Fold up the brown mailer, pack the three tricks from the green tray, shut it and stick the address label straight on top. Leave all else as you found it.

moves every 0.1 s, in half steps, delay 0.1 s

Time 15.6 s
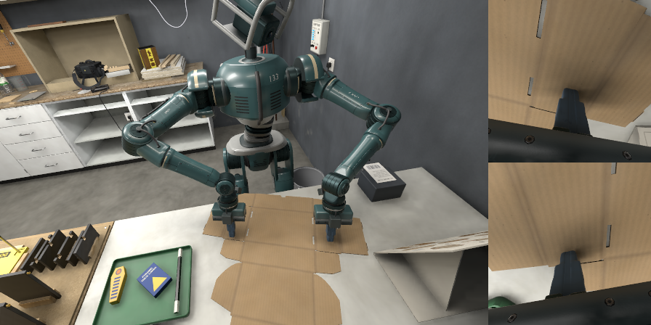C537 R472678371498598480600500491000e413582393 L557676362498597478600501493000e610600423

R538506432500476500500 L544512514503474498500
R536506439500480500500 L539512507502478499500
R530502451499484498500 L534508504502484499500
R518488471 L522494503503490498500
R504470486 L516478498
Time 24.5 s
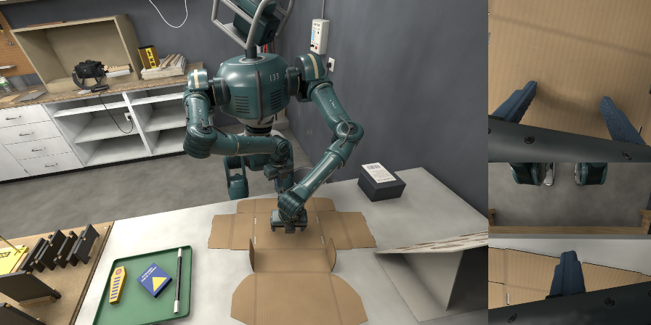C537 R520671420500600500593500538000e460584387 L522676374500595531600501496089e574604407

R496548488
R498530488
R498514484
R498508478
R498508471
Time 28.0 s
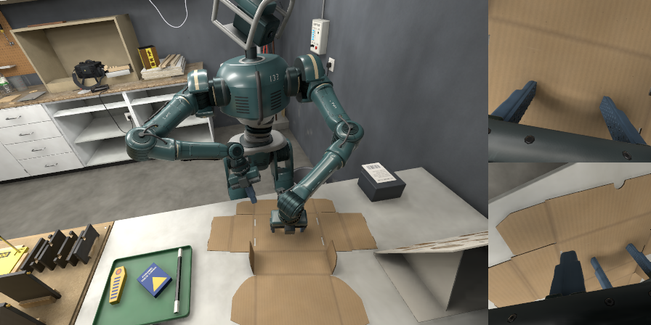C537 R493664400526592471596473503000e412587394 L522676373500596529600501497090e574604406

R443516538514508504500
R465512523510504503500
R488504507
hold
hold
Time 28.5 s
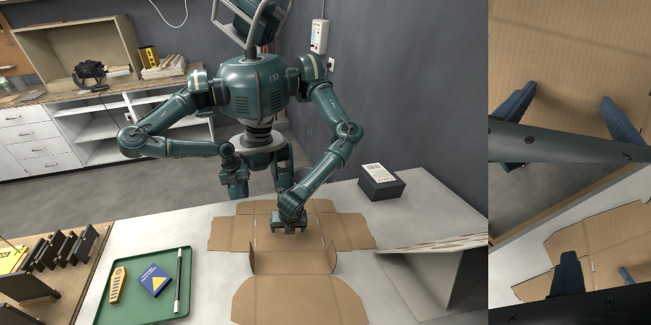C537 R483667408521596480597477494000e404587399 L522676373500596529600501497090e574604406

hold
hold
hold
R502502499
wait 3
R537506511502490506500 L505522509
R577512523507478512500 L503524510
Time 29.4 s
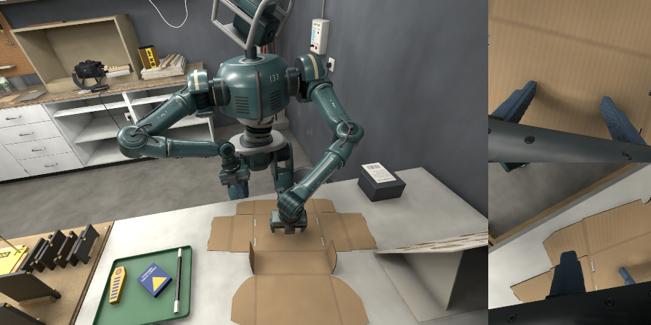C537 R483667408521596480597478494000e404587399 L522676373500596529600501497090e574604406

R595514527510474515500e633508443 L503528510
R592512526510474515500e629502457 L504530512
R591512528508474514500
R590514526510474513500
R583518524511474514500
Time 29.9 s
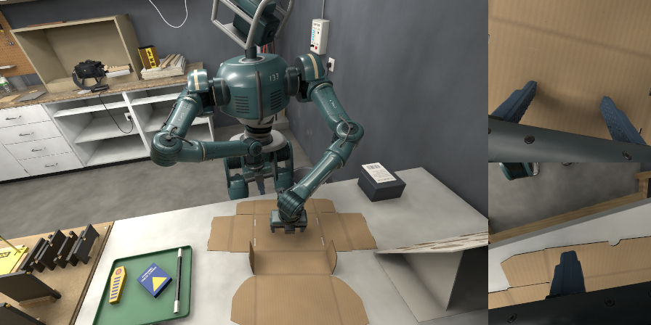C537 R505670415512599490598490515000e437590387 L522676373500596529600501497090e574604406

R566522516508476514500
R541532506507478512500
R516538495507480509500
R503534490505488506500
R498524494
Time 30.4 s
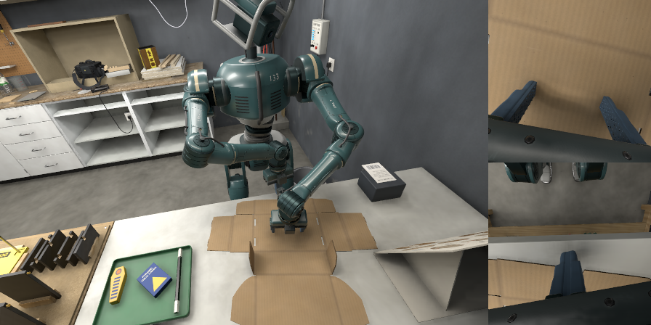C537 R519677419501600499593500536000e457594388 L522676373500596529600501497090e574604406

R500512497
hold
hold
R500508490
R499506483
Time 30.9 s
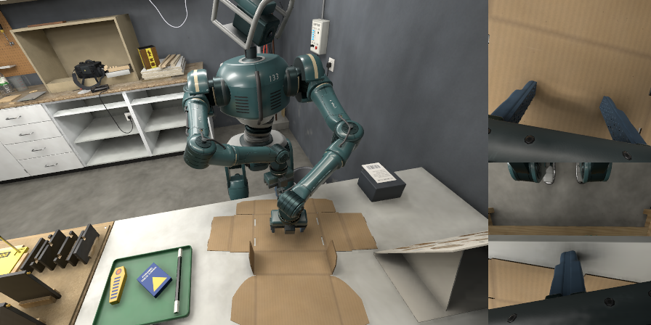C537 R519679418500600500593500538000e457595388 L522676373500596529600501497090e574604406

R497506474
R496504470
R496502470
R498502471
R498496471
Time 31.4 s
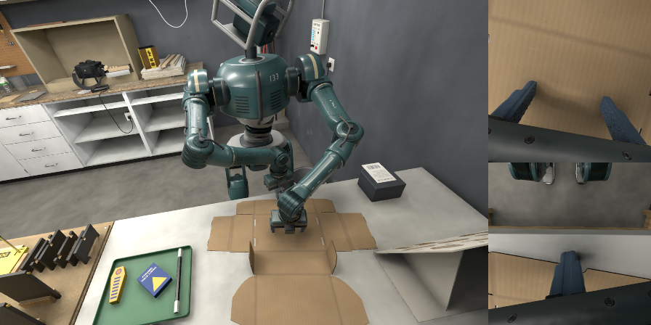C537 R519679416500600502592499538000e456594388 L522676373500596528600501497090e574604407

R498488471
R498480471
R498476471
R498472468484502500500
R498470466476502501500
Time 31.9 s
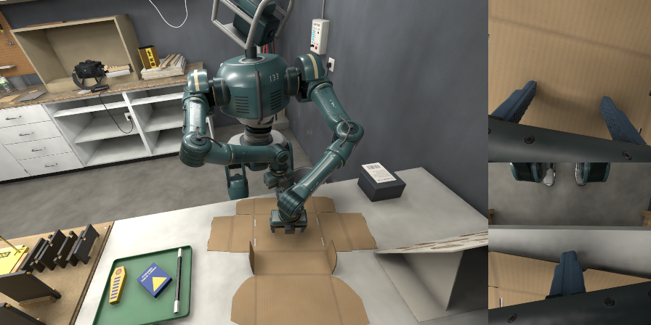C537 R519675415500600502593499538000e455592387 L522676373500596528600501497090e574604407

R498480468478502502500
hold
hold
hold
R495490465479500496500
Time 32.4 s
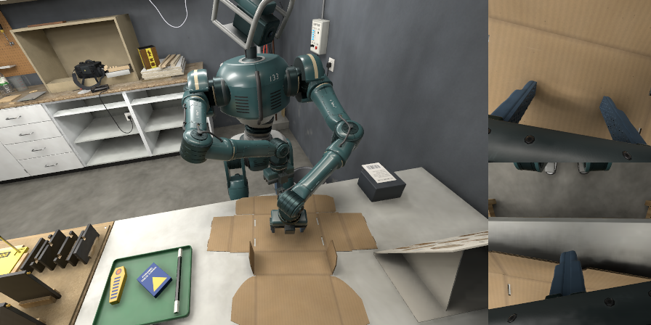C537 R519671414499600494593503538000e456588387 L522676373500596528600501497090e574604406

R490478455467502493500
R477476445463504486500
R465482446467506480500
R453488450473508478500
R452488459479510476500
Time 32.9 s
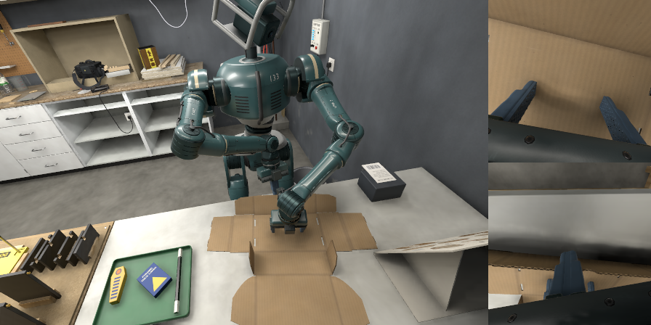C537 R515666406511595470593500536000e451584386 L522676373500596529600501497090e574604406

R453488460483514472500
R452492459489514470500
R450498453495516471500
R451504447499516473500
R455514444501516479500
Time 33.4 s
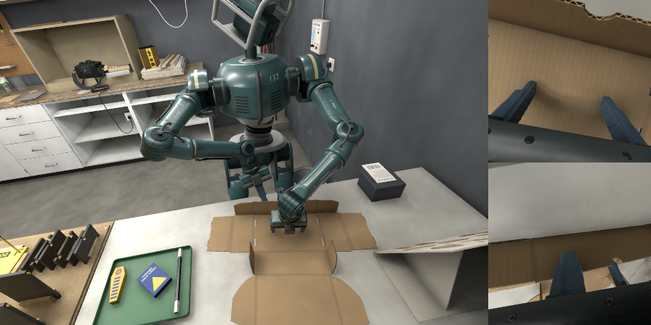C537 R503664396531586460594478526000e428584388 L522676373500596529600501497090e574604406

R462524443503516485500e434516529
R476532450504514492500e457530524
R486532460503510495500e477528516
R493524475e491518507
R493514488501506502500
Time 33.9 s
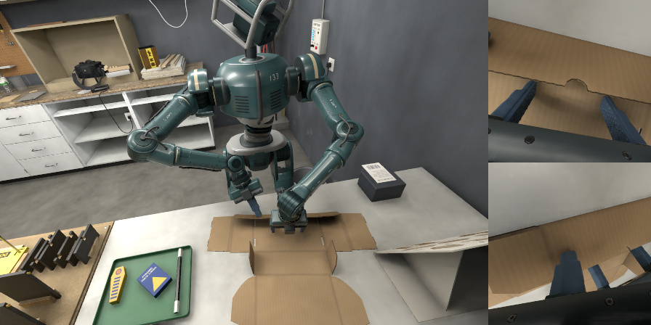C537 R498669386537584460593467516000e412589394 L522676373500596528600501497090e574603407

R495492509507506505500
R493472533513508507500
R488468553519510508500
R480478562520510509500
R469492560521510511500
